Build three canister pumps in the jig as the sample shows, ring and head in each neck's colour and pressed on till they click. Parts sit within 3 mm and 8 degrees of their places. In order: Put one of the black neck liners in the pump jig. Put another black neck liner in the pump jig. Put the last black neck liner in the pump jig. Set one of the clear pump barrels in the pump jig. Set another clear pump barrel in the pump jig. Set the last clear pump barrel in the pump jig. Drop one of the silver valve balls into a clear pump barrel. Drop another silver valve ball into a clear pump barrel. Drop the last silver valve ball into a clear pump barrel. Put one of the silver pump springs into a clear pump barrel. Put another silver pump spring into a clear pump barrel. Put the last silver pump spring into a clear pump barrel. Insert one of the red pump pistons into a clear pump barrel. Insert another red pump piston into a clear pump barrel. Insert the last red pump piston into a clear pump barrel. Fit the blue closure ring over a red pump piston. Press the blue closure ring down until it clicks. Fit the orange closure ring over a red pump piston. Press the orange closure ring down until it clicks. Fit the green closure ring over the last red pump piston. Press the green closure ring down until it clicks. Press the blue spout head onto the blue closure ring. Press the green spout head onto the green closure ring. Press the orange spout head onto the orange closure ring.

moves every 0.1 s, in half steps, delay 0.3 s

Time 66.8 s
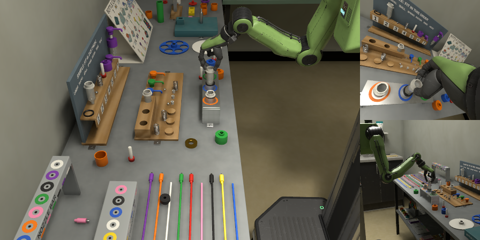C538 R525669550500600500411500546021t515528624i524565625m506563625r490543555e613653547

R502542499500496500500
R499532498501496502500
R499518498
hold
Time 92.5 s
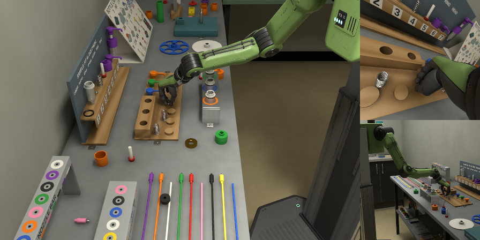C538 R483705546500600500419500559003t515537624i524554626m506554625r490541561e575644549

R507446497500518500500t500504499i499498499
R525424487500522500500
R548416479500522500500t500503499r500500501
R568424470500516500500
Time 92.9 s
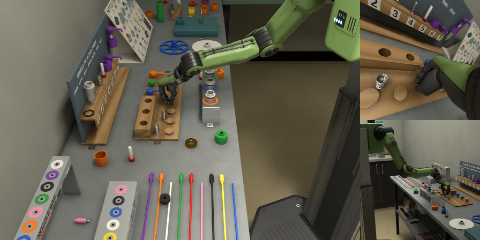C538 R484702546500600500421500562003t515536624i524554626m506554625r490541560e575644550

R580438464
R590454462501496497500
R594462460501486497500r500499501
R597466457500476500500
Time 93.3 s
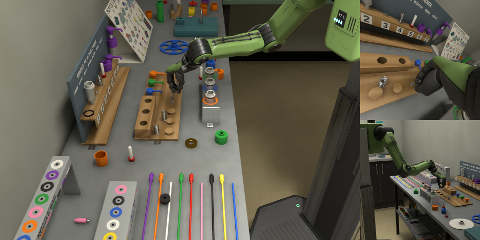C538 R494686541499600500430500571003t515536624i524554625m506554626r490541561e579642555

R594468456500472500500
R580474462499472498500
R561482471499476498500
R534490483
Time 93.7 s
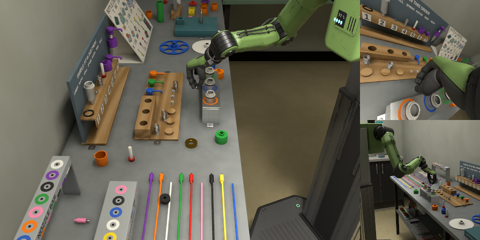C538 R513678533499600500422499563003t515536624i524554625m506554626r490541562e590640562

R512498492
hold
hold
hold
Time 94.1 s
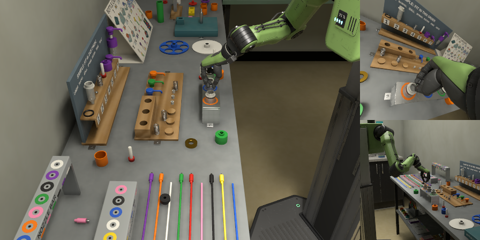C538 R524674529500600500415500552003t515536624i524554625m506554626r490541562e599636567

hold
R502508499500494500500
R502516499500488500500
R502520499500486500500
R502518499500488500500
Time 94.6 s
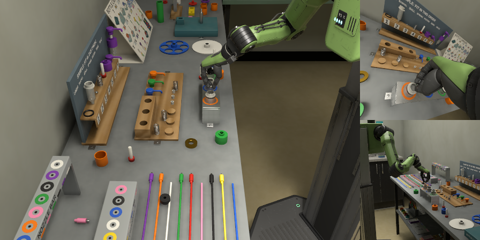C538 R524674529500600500415500552003t515536624i524554625m506554626r490541562e599637567

R500512500
hold
hold
hold
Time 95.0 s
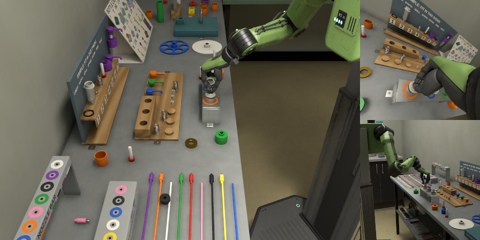C538 R524678528500600500411500545003t515536624i524554625m506554626r490541562e601635568

Rt500502500i500499500m500499500
Rt499500500i500499500m500499500
R499498498t500498500i500502500m500502500
R499494498500502500500t500500499i500500499m500500499
R495482498500510500500t500497500i500505500m500506500r500500501
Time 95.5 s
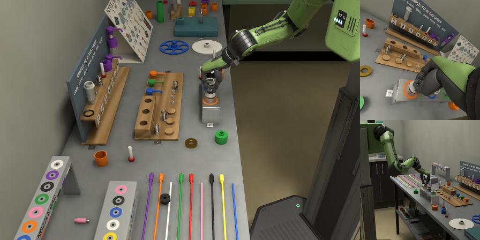C538 R524679528500600500410500545003t515536625i524554625m506554626r490541562e602635568

R485470500500520500500t500494500i500509500m500510500r500500503
R462464497500524500500t500495500m500509500
R439464496500524500500r500500503
R423472495500518500500
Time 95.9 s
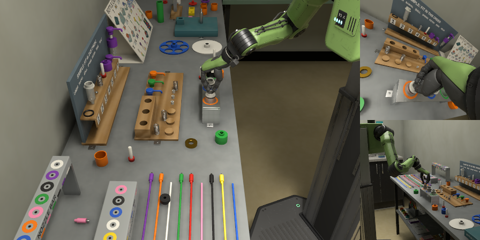C538 R524678528500600500411500546005t515535624i524554625m506554625r490541562e601636567

R418478497500512500500
R429486499500506500500
R449490499
R474496501
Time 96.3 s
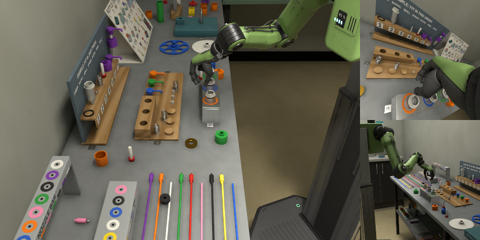C538 R513670528500600500420500560019t515530624i524563625m506564625r490540565e589642559

hold
hold
hold
B500500501
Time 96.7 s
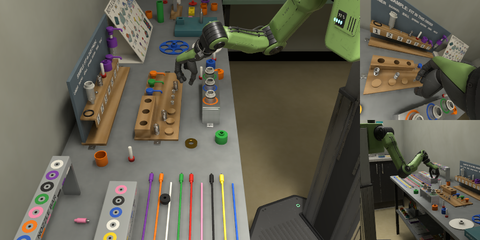C538 R501668527500600500422500562019t515530624i524564625m506564625r490540566e579644552

B501500506
B502500516
B504500528
R497500497 B505500540
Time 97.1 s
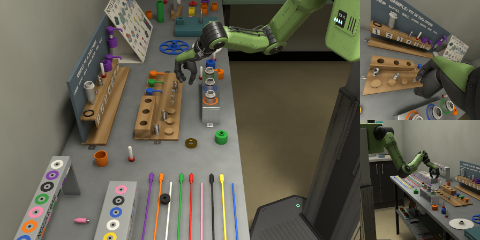C538 R501668527500600500422500562019t515530624i524564625m506564625r490540566e579643553

B506500550
R498498496 B507500560
R501498497 B509501568
B510501574
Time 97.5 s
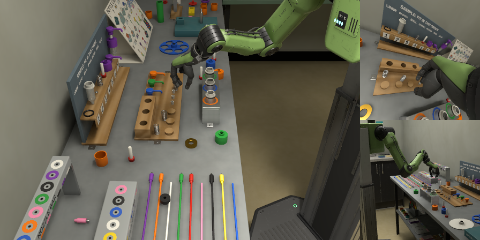C538 R497668518500600500418500557019t515530624i524564625m506564625r490540566e573643548

B510501578
B511501581
B511501584
B511501583
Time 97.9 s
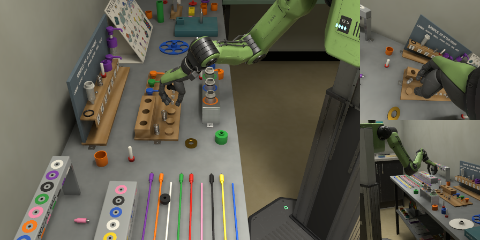C538 R489668490500600500408500540019t515530624i524564625m506564625r490540566e557644534

B510501581
B510501578
B509501572
B509501564
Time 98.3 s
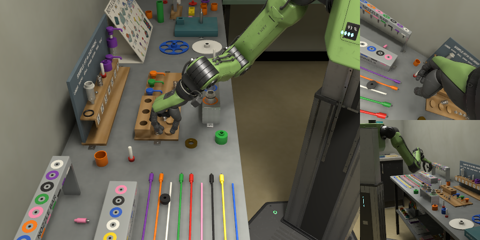C538 R485668454500600500402500518019t515530624i524564625m506564625r490540566e542644513

B508501556
B506500547
B504500536
R501500502 B503500525
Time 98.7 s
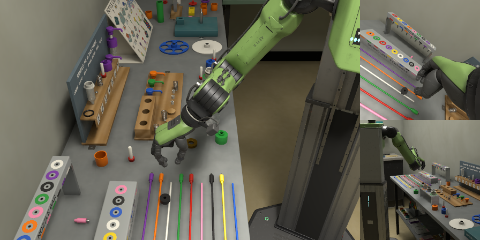C538 R490668423500600500400500497019t515530624i524564625m506564625r490540566e533644492

B502500513
R499500503 B497500507
B487500512
B474500526
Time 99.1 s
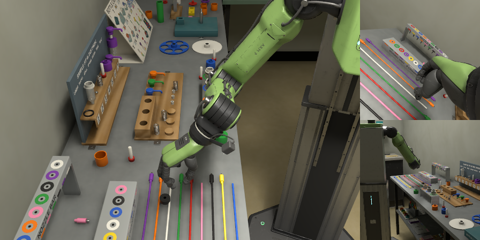C538 R495668407500600500401500486019t515530624i524564625m506564625r490540566e530644480

B462499541
R506496504 B451498552
B442497560
B436496566
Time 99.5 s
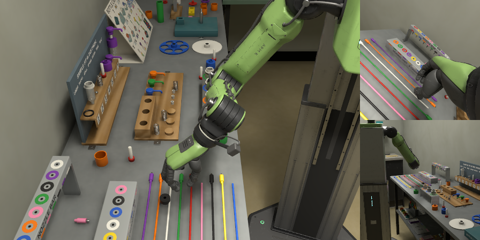C538 R498669406500600500402500482019t515530624i524564625m506564625r490540566e531643482

B433496569
B433496569
R500500500 B435496566
B440496562
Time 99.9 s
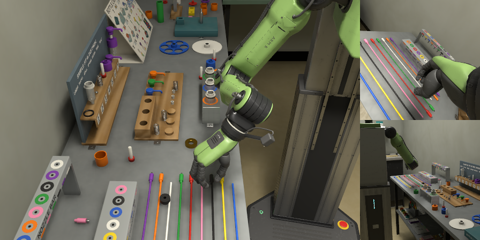C538 R515668408500600500405500469019t515530624i524564625m506564625r490540566e537644488

B448497553
B458498541
B470499529
R498502496 B483499517
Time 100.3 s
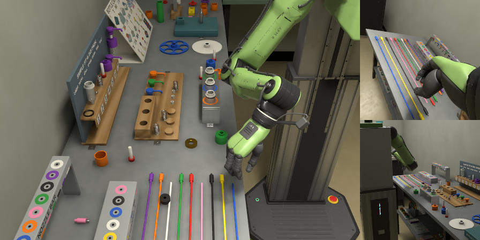C538 R537668415500600500413500451019t515530624i524564625m506564625r490540566e542644497

B493499504
R500504496 B496499491
B492499479
R500500504 B487500467
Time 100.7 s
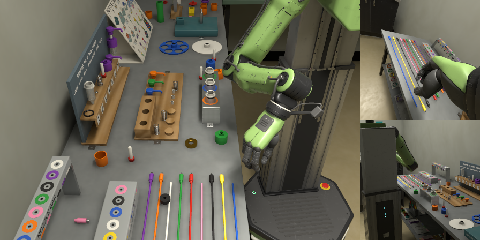C538 R548668421500600499419500441019t515530624i524564625m506564625r490540566e544643502

B481500455
R499498507 B477501444
B473501436
R498500501500502500500 B470501428
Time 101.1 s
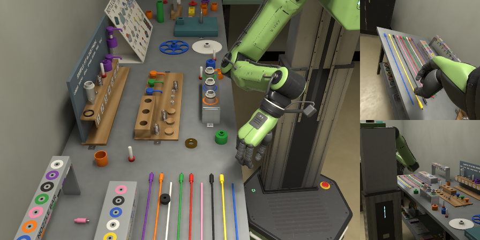C538 R544669425500600500417500444019t515530624i524564625m506564625r490540566e542643510

B468502422
B466502415
B465503413
B464503413
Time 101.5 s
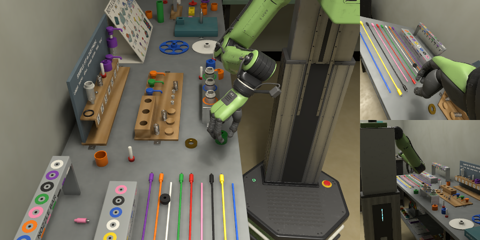C538 R526669455500600500408500460019t515530624i524564625m506564625r490540566e540643535

B464503414
B466503419
R502498499 B468503423
B470502429
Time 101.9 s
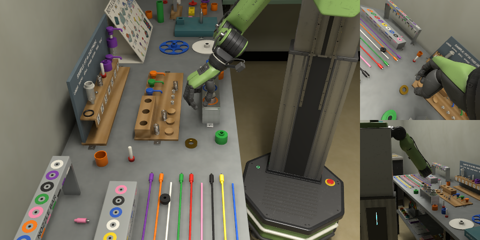C538 R510668496500600500401500483019t515530624i524564625m506564625r490540566e543643571

B473502438
B477502447
B482501456
B487501469
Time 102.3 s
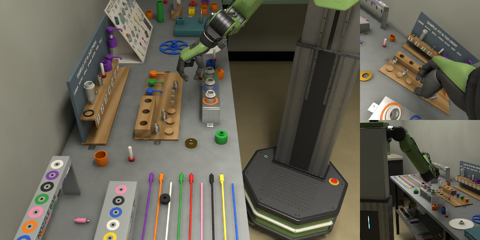C538 R506668537500600500400500505019t515530624i524564625m506564625r490540566e553643603

R498500496 B492501481
hold
R498500496500498500500
hold
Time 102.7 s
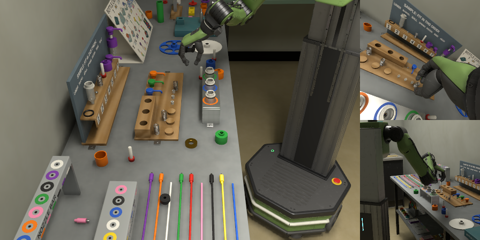C538 R507668561500600500402500518019t515530624i524564625m506564625r490540566e563643620

hold
hold
hold
R478518495500498500500
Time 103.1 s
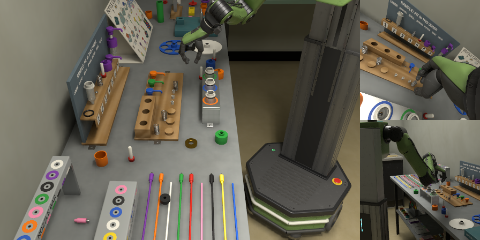C538 R507668563500600500402500519019t515530624i524564625m506564625r490540566e564643622

R451538489
R427558484500496500500
R416566483500492500500
R411570483500490500500
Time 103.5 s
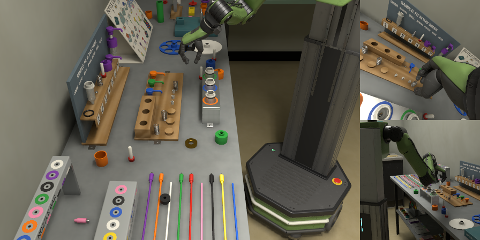C538 R506669563499600500402500518019t515530624i524564625m506564625r490540566e564643622

R409570482498490501500
R409570483499490503500
R412568484499488503500
R424558486501490502500
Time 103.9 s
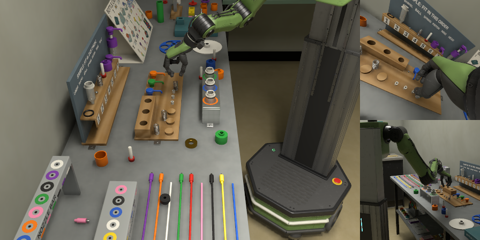C538 R490682559500600500401500514019t515530624i524564625m506564625r490540566e561644614

R440544489500492500500
R469522494
R489506500499498503500
hold
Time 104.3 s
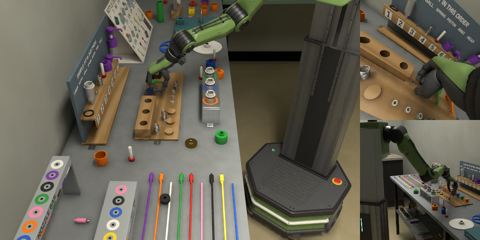C538 R474695556500600500400500507019t515530624i524564625m506564625r490540566e554642602

hold
hold
hold
R504516498500498500500
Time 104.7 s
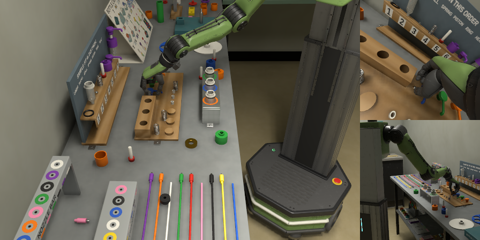C538 R468699555500600500400500504019t515530624i524564625m506564625r490540566e552641598

R506528499500494500500
R506532499500494500500
R502524499500494500500
hold
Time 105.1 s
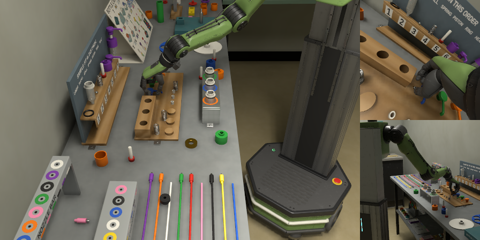C538 R468700555500600500400500504019t515530624i524564625m506564625r490540566e553641598

R502504499
hold
Rt500505500i500496500m500495500
hold
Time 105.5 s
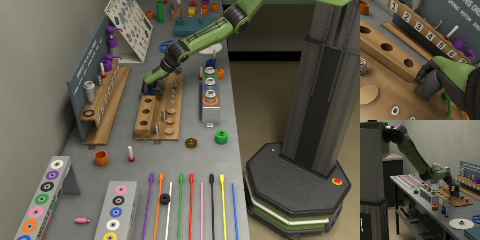C538 R469705555500600500400500500019t515530624i524564625m506564625r490540566e553642598

Ri500496500m500495500
Rt500504500i500495500m500495500
Rt500504500m500495500
Ri500495500m500495500
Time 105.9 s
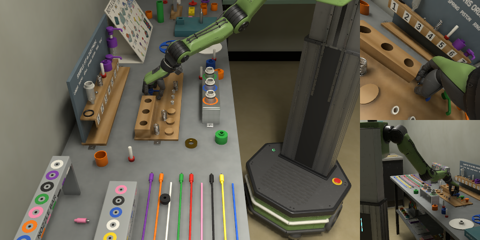C538 R469705555500600500400500500015t515532624i524562625m506562626r490540566e553642598

Rt500499500i500495500m500494500
Rt500503499i499498499m500498499
Rt501507498r500500497
R500500500m500500498
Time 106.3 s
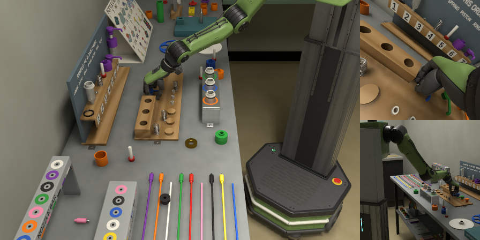C538 R469705555500600500400500500005t515536624i524557625m506556626r490540566e553642598

Rt501508498i500497500m500497499r500500497
Ri500496499r500500497
Ri499495499m500496499
Rr500501498
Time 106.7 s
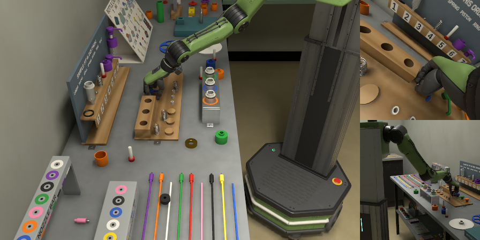C538 R469705555500600500400500500004t515536624i524556625m506555626r490541564e553642598

hold
R503486501500504500500t500505499i499497499r500501499
R508460503500508500500m500498499
R526440508500512500500t500504499
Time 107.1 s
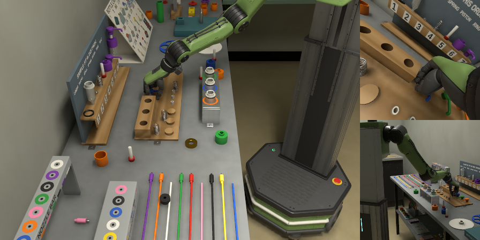C538 R469705555500600500400500500003t515537624i524556626m506554626r490541561e553642598

R555432515500514500500r500500501
R580436521500512500500
R594446524500508500500i500498499
R599458526502506499500t500504499r500499501
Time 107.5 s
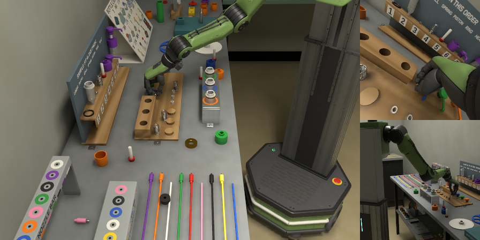C538 R471698556500600500400500505003t515537625i524556626m506554626r490542560e554642601

R601464525
R601466525501500497500m500499499
R604468526499496498500r500500501
R604468526500492500500
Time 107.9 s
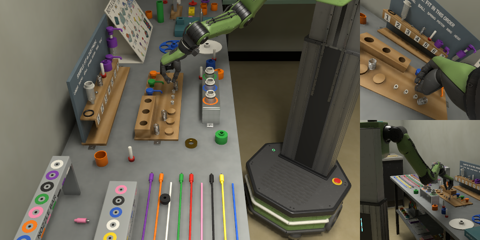C538 R489687561499600500401499512003t515537625i524556626m506554626r490541561e562644616

R604468526502488499500
R593472522501486497500
R575478517501486497500
R551486510500488500500
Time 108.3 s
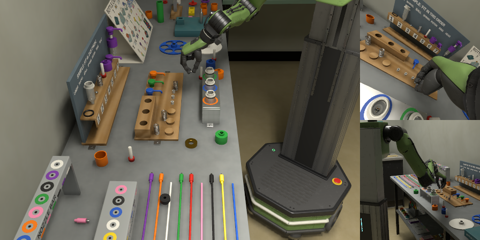C538 R509679567499600499400499509004t515537625i524556626m507555626r490541562e570643630

hold
R506500499
hold
hold
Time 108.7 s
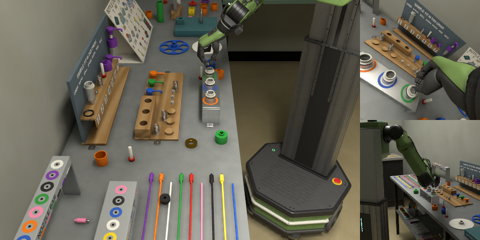C538 R525674571499600500400499500004t515537625i524556626m507555626r490541562e575639640

R504510500502496499500
R507518501502492499500
R505522502500490500500
R503520501500492500500
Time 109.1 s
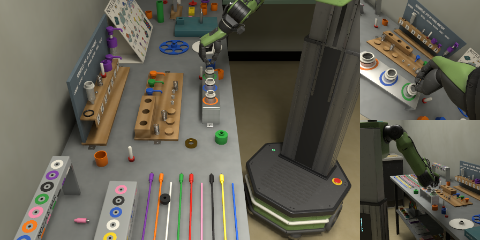C538 R526674571500600500400500499004t515537625i524556626m507555626r490541562e576639641

R500512500500494500500
hold
hold
hold
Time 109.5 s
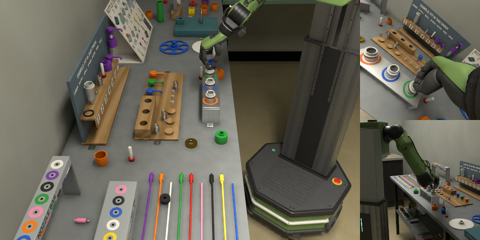C538 R526678571500600500400500493004t515537625i524556626m507555626r490541562e578638642

Rt500502500i500499500m500499500
Rt500501500i500499500m500499500
R500498500t500498500i500502500m500502500
R500498500500502500500t500497500i500503500m500503500
Rt500496500i500505500m500505500
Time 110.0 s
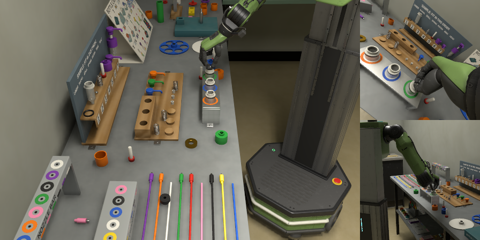C538 R526679571500600500400500492004t515537625i524556626m507555626r490541562e578638643

Rt500496500i500505500m500506500r500500501
Rr500500502
Ri499501500r500499503
hold
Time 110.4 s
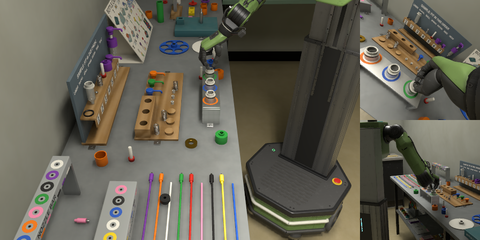C538 R526678571500600500400500493008t515534625i524558626m507557626r490541562e578638643

Rr500500502
R502496499t500501500r500500501
R502492499500502500500
hold
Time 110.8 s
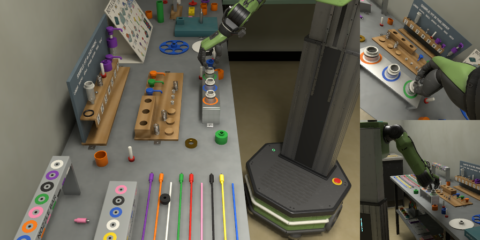C538 R526678571500600500400500493016t515531625i524562626m507562626r490540565e578638642

R500498500500502500500
hold
hold
Rt500498500i500502500m500499499
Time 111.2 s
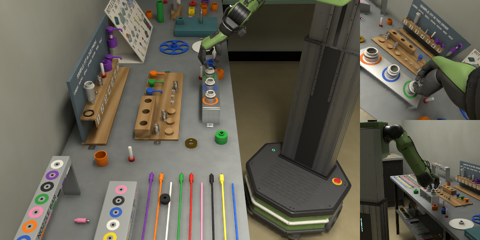C538 R527677571500600500400500494015t515532625i523562626m507562626r490540566e577638642

Rt500489501i500513502m499493494
Rt500474502i498529502m498481476
Rt500463499i495537499m499482461
Rt500466497i495530496m500491463
Ri493516496m501500474
Rm501501488
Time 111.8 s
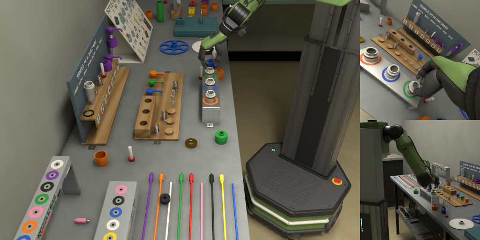C538 R527677571500600500400500494028t515521626i523575628m506553617r490540566e577638642

hold
Rm500500498
R495488494503502501500t500513501i500492501
R486468482504504500500t500517502i500484502m500500499
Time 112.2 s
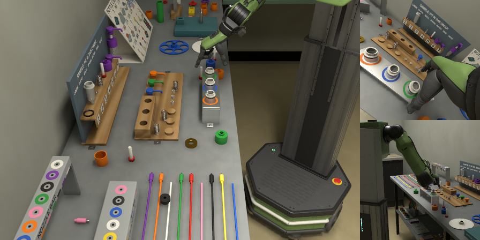C538 R527677571500600500400500494071t515488623i516604624m506544577r490540566e577638642

R473462464507498501500t500515501i500485501
R461476447512482501500t500512500i500488500
R455494439513470501500t500511500i500489500
R456506441512464501500t500513500i500489500
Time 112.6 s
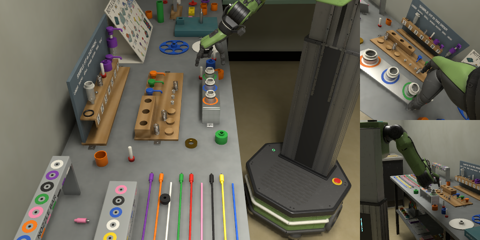C538 R525675570500600501400500495057t515498624i515596625m506544575r490540566e576640639

R460514444511464504500t500511500i500488500
R460516445511464504500t500509500i500488500
R460518444511464504500t500508500i500495500
R459520442511464506500t500502500i500495500
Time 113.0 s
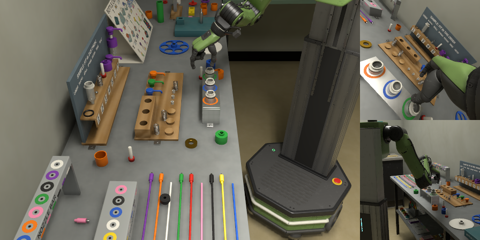C538 R518672560499600509402500481037t515511625i515583626m506543574r490540566e572647623

R458522440510464507500t500504500
R458522440510466507500t500502499i500495499m500500499
R457522438510466509500t500503499i500496499m500500498r500500498
R454524435510464509500t500501500i500499500m500500501r500500501
